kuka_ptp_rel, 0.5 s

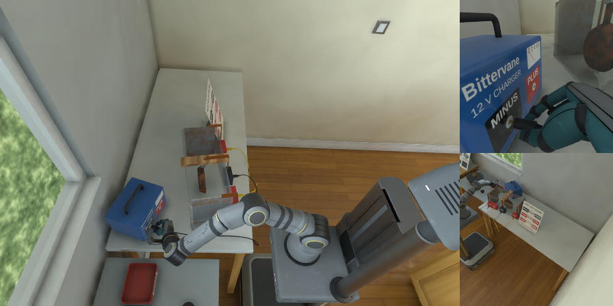R joints 8 57 27 73 90 -71 -1, 657 -66 861, 69 -23 -69, -31 -95 0, 1, tips 13 29 104, 19 49 106, 6 37 54. Torso joints 491. Base. Camera 429 407 1906, -5 -65 -76, -100 1 7

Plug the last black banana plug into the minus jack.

PTP_REL {A1 0.02, A2 -0.04, A3 0.01, A4 0.06, A5 0.00, A6 0.01, A7 0.03}
GRIP(7.3)
SET_thumb({thumb_x -2.5, thumb_y -13.7, thumb_z 3.3})
SET_index({index_x -0.3, index_y 13.6, index_z 4.1})
SET_middle({middle_x 0.0, middle_y 0.0, middle_z 1.4})
